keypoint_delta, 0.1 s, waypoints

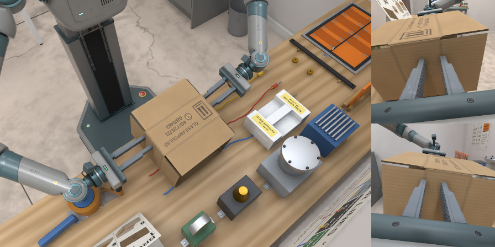R -119 885 433, 77 4 64, 63 16 -76, 30. L 91 899 608, -77 23 -59, -63 -16 76, 30. Base. Camera 1053, 1 87 50, 100 -2 0

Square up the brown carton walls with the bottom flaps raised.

R517452472504477496492520510 L513457462490462509478505523 B500500500
